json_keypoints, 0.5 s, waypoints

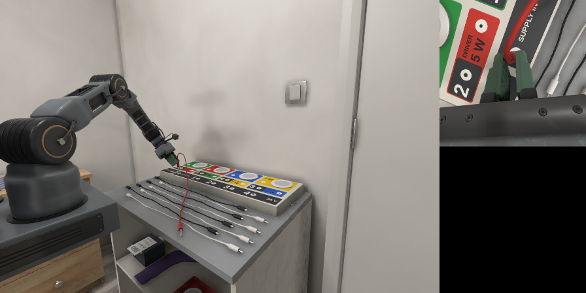R 587 200 878, 31 -52 -80, -86 -51 0, 11. Base. Camera -15 -639 1140, 74 65 -18, 66 -75 -3
{"arm": {"points": [549.8, 262.6, 973.8, 600.3, 208.0, 878.4, 573.4, 192.2, 878.3]}, "base": [0.0, 0.0, 0.000]}

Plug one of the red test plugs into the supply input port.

{"arm": {"points": [549.8, 261.4, 959.5, 595.9, 203.1, 864.8, 578.6, 193.0, 864.7]}}
